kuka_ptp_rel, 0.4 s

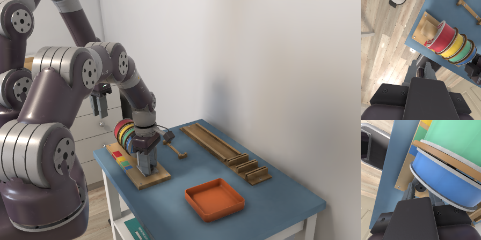R joints -46 53 35 51 0 41 -82, 399 167 40, 0 0 -100, 78 62 0, 36. L joints 33 15 23 118 1 23 -13, 318 358 178, 0 0 -100, 36 -93 0, 23. Torso joints 738. Base. Camera 30 -762 681, 42 80 -44, 87 -49 -5

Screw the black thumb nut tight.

R: PTP_REL {A1 0.09, A2 0.27, A3 -0.59, A4 0.38, A5 0.33, A6 0.01, A7 -51.57}
